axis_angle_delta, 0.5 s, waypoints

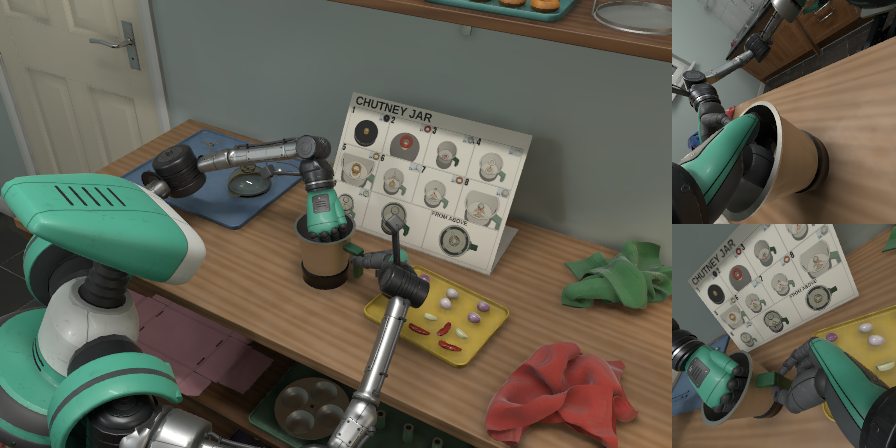R 637 -35 93, -35 84 -41, 93 25 -28, 9, tips 16 29 124, 16 63 125, 6 45 63, -10 43 56, -22 42 51. L 597 54 53, 14 -7 -99, 39 92 -1, 17, tips 15 -24 124, 15 -68 125, 7 -45 63, -10 -43 56, -22 -42 51. Base. Camera 160 -889 878, 36 73 -58, 90 -44 0

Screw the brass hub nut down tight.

right position: 0.0 0.0 0.0; rotation: -0.15 0.91 -0.40 0.1; gripper: 0.0; thumb: 0.4 1.3 -0.4; index: 0.1 -1.2 -0.4; middle: 0.0 0.0 0.0; ring: 0.0 0.0 0.0; little: 0.0 0.0 0.0
left position: -0.1 0.0 0.0; rotation: 0.08 0.04 -1.00 1.1; gripper: 2.0; thumb: 0.0 0.2 0.0; index: 0.0 -0.2 0.0; middle: 0.0 0.1 0.1; ring: 0.0 0.0 0.0; little: 0.0 0.0 0.0
base: 0.0 0.0 0.0
